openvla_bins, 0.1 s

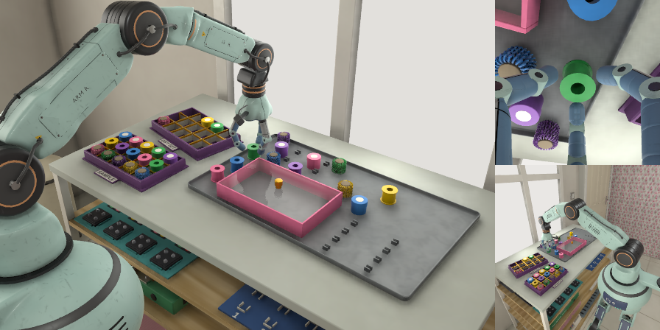R 17 -53 1438, 0 85 52, -57 -42 70, 44, tips 0 -30 146, 26 15 146, -27 14 147. Base. Camera 737, -2 -86 -52

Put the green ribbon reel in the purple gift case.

128 128 128 128 128 128 75 128 130 128 126 127 128 130 127 128 128 128 128
